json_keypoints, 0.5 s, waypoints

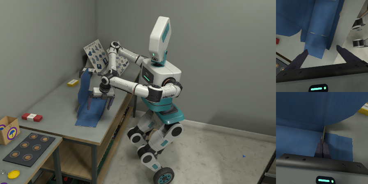R 500 -200 822, 50 -21 -84, -38 -92 0, 2. L 539 117 910, 15 -29 -95, -99 0 -15, 128. Base. Camera 789 1279 1663, -37 -81 -46, -92 37 9
{"right": {"points": [440.2, -174.9, 923.2, 504.6, -189.6, 822.4, 496.1, -209.9, 822.4]}, "left": {"points": [521.2, 151.4, 1023.6, 465.8, 117.2, 898.6, 611.8, 117.1, 921.3]}, "base": [0.0, 0.0, 0.000]}

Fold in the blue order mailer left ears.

{"right": {"points": [443.4, -179.4, 904.9, 502.6, -192.8, 800.9, 495.0, -211.4, 800.9]}, "left": {"points": [528.3, 156.7, 1013.0, 475.7, 123.8, 886.5, 621.2, 127.0, 911.3]}, "base": [-0.1, 0.0, 0.000]}
